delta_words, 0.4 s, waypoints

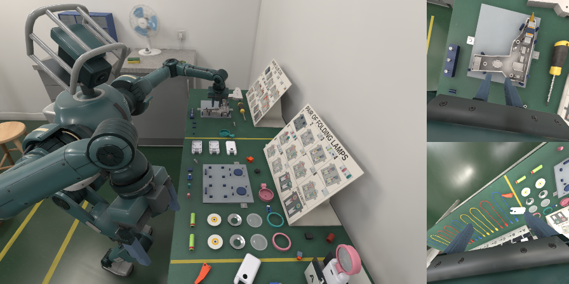R -88 408 242, 24 97 -8, 32 0 95, 110. L 42 609 1153, -5 94 34, 100 5 3, 29. Base. Camera 695, 2 61 79, 100 -4 0

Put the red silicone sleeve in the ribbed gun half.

R right 0 L right 0 tipaway 0 B502498495
